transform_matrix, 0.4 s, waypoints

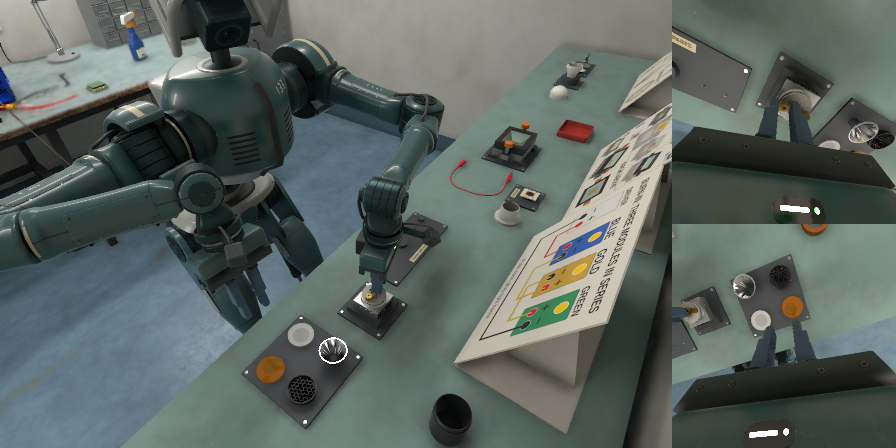R 353 -271 158, 33 -4 -94, -13 -99 -1, 24. L 451 -49 70, 0 0 -100, 26 -97 0, 16. Base. Camera 714 -489 671, -48 58 -66, 79 62 -3
right matrix: 0.933 -0.130 0.334 0.353 -0.125 -0.991 -0.039 -0.271 0.337 -0.006 -0.942 0.158; gripper: 0.024
left matrix: 0.966 0.260 -0.004 0.451 0.260 -0.966 -0.002 -0.049 -0.004 0.001 -1.000 0.070; gripper: 0.016
base: 0.000 0.000 0.000

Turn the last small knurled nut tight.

right matrix: 0.933 -0.130 0.334 0.353 -0.124 -0.991 -0.039 -0.271 0.337 -0.005 -0.942 0.158
left matrix: 0.460 0.888 -0.001 0.451 0.888 -0.460 -0.005 -0.049 -0.005 0.001 -1.000 0.070; gripper: 0.007
